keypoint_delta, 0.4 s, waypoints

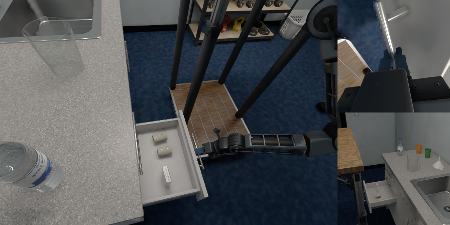R 214 828 303, -60 80 8, -79 -58 -17, 12. Camera 858, 7 83 55, 100 -8 0

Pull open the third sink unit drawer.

R501500499513510504486491499
